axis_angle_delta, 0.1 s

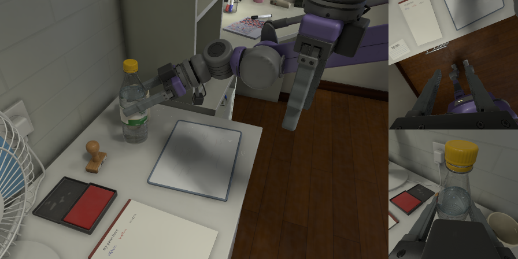R 791 -168 146, 79 45 -41, 50 -87 0, 57. L 428 -27 316, 2 -1 -100, -27 -96 0, 50. Camera 460 349 564, 23 -73 -64, -95 -32 3

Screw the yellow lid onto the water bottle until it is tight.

right position: 1.9 -0.8 -1.8; rotation: 0.10 -0.68 -0.73 0.4; gripper: 5.2
left position: -0.1 0.0 0.0
